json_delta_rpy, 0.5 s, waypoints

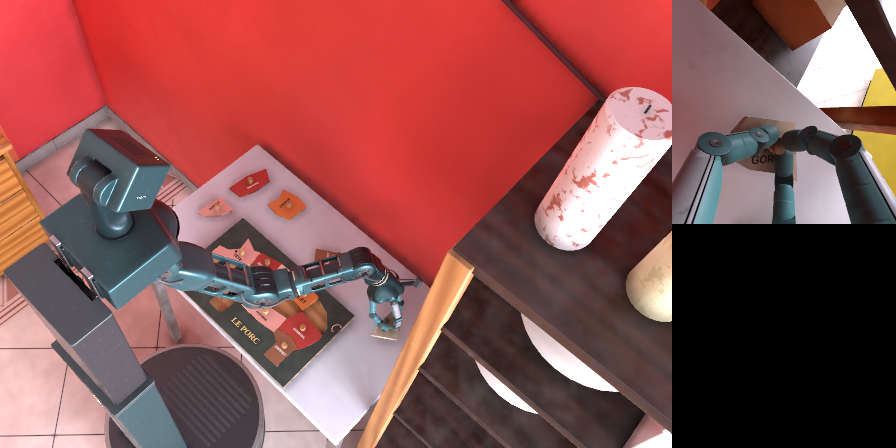R 495 -389 70, -23 -60 -77, -95 -4 32, 9, tips 0 -15 152, 6 3 148, -14 8 152. Base. Camera -202 -645 1736, 42 30 -86, 68 -73 8

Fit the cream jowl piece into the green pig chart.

{"arm": {"position": {"x": -25.1, "y": 110.1, "z": 6.8}, "rotation": {"roll": -0.1, "pitch": 0.5, "yaw": 10.8}, "grip": 0.00, "thumb": {"thumb_x": 0.0, "thumb_y": 9.5, "thumb_z": -4.5}, "index": {"index_x": -2.7, "index_y": -1.8, "index_z": -1.8}, "middle": {"middle_x": 11.4, "middle_y": -8.0, "middle_z": -6.5}}, "base": {"forward": -0.2, "left": 0.0, "turn_left": 0.0}}
